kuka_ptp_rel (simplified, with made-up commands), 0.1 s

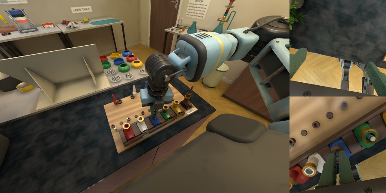R joints 142 48 -107 129 -84 80 -81, 408 -188 110, 1 0 -100, -34 -94 0, 7. L joints 153 58 -94 116 113 -101 60, 438 272 261, 0 0 -100, 0 -100 0, 110. Torso joints 278. Base. Head -29 48. Camera 222 -38 467, 59 -32 -74, -48 -88 0

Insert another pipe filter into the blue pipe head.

R: GRIP(16.8)
